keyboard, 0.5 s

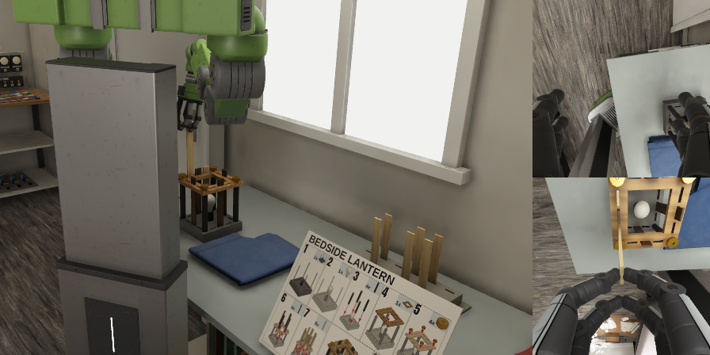R -260 456 1733, -18 97 -19, 66 -2 -75, 0, tips 18 -6 146, 18 8 147, -18 6 145, -18 -4 146. L -537 485 1743, 1 100 0, 85 0 52, 126, tips 18 74 147, 18 -74 147, -18 -74 147, -18 74 147. Base. Camera 826, 1 34 94, 100 -4 0

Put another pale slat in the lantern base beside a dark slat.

R> f53
